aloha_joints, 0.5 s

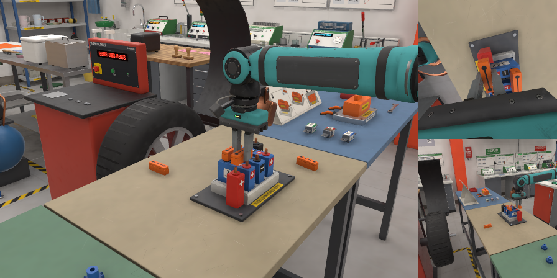R joints -8 -6 101 0 85 83, 594 76 145, 0 0 -100, 97 26 0, 19. Camera -43 648 528, 75 -55 -37, -59 -81 0
[-0.142, -0.100, 1.763, 0.000, 1.477, 1.448, 0.18]

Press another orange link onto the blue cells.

[-0.141, -0.098, 1.804, 0.000, 1.434, 1.448, 0.00]
